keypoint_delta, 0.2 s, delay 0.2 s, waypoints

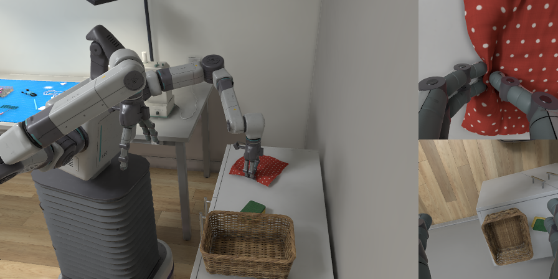R -208 538 875, 0 100 0, 37 0 93, 126, tips 0 -75 146, 12 74 147, -12 74 147. L 150 909 1264, 0 100 -1, 50 0 86, 2, tips 0 10 145, 12 -9 147, -12 -10 147. Camera 926, -1 51 86, 100 3 0

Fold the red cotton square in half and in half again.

R501500500499500501499500501 L500502501498501496502501504t500494500i500507500m500507500
